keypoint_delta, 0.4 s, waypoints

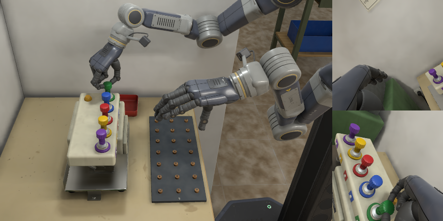R -163 673 974, 0 100 0, -74 0 -67, 11, tips 17 29 106, 17 65 108, 7 45 63, -10 42 57, -22 42 52. L 54 523 642, -46 88 -7, 87 47 13, 96, tips 15 12 123, 21 -106 124, 4 -106 125, -13 -107 122, -28 -104 102. Base. Camera 1661, 2 62 79, 100 -4 0

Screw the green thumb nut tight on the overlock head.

R502500499497500478503500525t501504498i501494497m500500499r500500499l500499501 L500500500501500500501500499 B500500500
